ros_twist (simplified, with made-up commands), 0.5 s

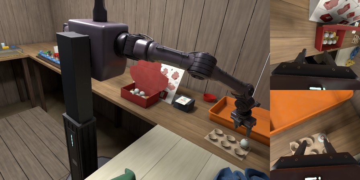R 448 -711 108, 36 -14 -92, -37 -93 0, 60. L 447 269 199, 0 -50 -87, 1 -87 50, 60. Base. Camera -549 -747 698, 70 57 -44, 65 -75 6

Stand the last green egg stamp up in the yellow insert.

right_twist: {linear: {x: 0.001, y: -0.060, z: -0.026}, angular: {x: 0.00, y: -0.01, z: -0.02}}
right_gripper: {position: 0.060}
left_twist: {linear: {x: 0.000, y: 0.000, z: 0.000}, angular: {x: 0.00, y: 0.00, z: 0.00}}
left_gripper: {position: 0.060}
cmd_vel: {linear: {x: 0.000, y: 0.000}, angular: {z: 0.000}}
